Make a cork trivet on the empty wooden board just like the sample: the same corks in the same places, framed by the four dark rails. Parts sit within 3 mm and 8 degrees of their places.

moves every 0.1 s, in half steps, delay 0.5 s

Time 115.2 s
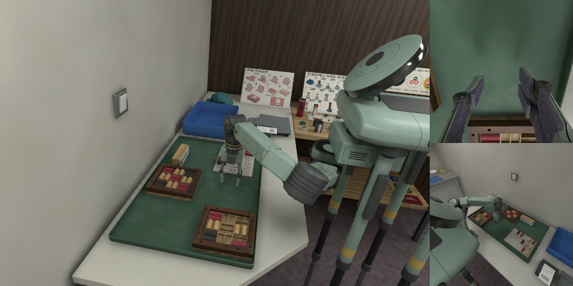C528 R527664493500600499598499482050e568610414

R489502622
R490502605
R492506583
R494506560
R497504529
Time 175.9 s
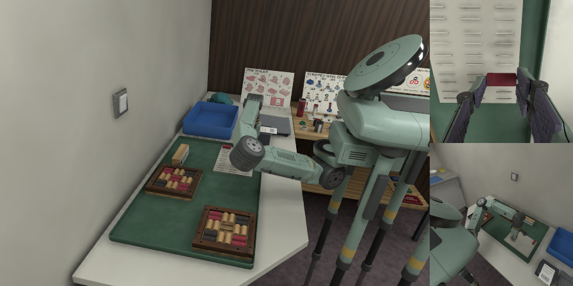C528 R549660542500600501598500482043e536616454

R471500375e603498415
R470502375e605496426
R470502375498498500500e603498439
R470500377e597492454
R468500376e591494463
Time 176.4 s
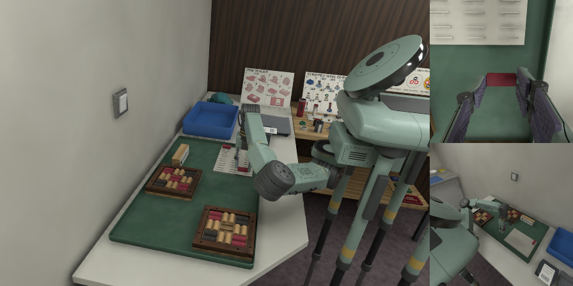C528 R541660509500600501598500482043e556618422

R467500374e576506470
R470500377e571496479
R470502377e563490487
R472502387e543502490
R474506401e527514491
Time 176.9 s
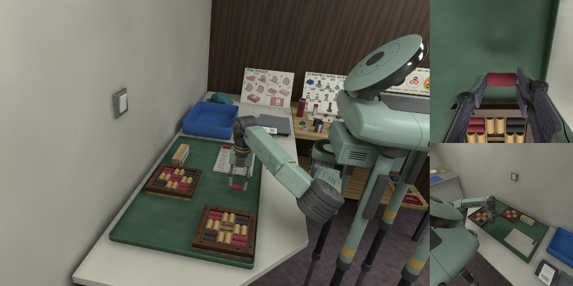C528 R534660476500600501599500483043e583618403

R480510424
R487510448
R491506475
hold
R498502500
